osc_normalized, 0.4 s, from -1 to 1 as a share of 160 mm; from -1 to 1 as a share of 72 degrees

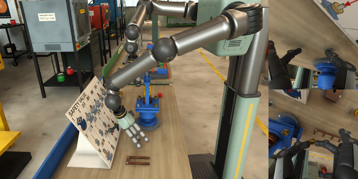R 499 -73 959, -10 -3 -99, 26 -97 1, 10, tips 0 -17 129, 23 78 145, 0 11 131, -23 84 143. L 540 194 797, -40 -11 -91, 38 -92 -6, 66, tips 0 43 141, 23 -102 129, 0 -41 142, -23 -102 129. Base. Camera 586 1059 1434, -6 -91 -40, -100 8 -4

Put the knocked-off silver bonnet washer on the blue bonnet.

[0.000, 0.000, 0.000, 0.000, 0.000, 0.000, 1.00, 0.000, 0.000, 0.000, 0.000, 0.000, 0.000, 0.000, -0.007, -0.007, 0.000, 0.000, 0.000, 0.006, -0.023, 0.006, 0.001, -0.014, 0.009, 0.09, 0.000, -0.021, -0.041, 0.000, 0.000, 0.000, 0.000, 0.033, -0.041, 0.000, 0.000, 0.000, 0.000, 0.000, 0.000]
